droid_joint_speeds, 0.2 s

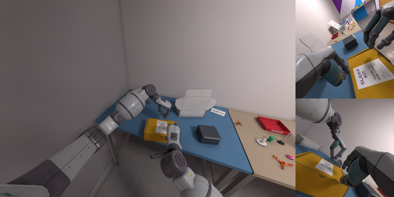R joints 25 22 -47 126 -39 -70 57, 609 -13 1000, 67 -3 -74, 74 -2 67, 24, tips 18 33 154, 30 77 155, 6 77 155. L joints 61 23 -38 79 74 -80 -45, 765 49 990, 1 -7 -100, -20 98 -7, 0, tips 17 -55 147, 35 -61 154, 3 -64 155. Torso joints 547. Base. Head 15 33. Camera 143 23 1547, 81 22 -54, 26 -97 0

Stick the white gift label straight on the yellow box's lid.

[-0.25, 0.04, -0.20, 0.10, -0.41, 0.16, 0.18, 0.84, 0.001, 0.008, 0.000, 0.000, 0.000, 0.000, 0.000, 0.000, 0.000, 0.01, 0.00, 0.00, 0.00, 0.00, 0.00, 0.00, 1.00, 0.011, -0.061, -0.029, -0.007, 0.034, -0.022, 0.001, 0.018, -0.013, -0.003, 0.000, 0.000, 0.00, 0.00, 0.00]
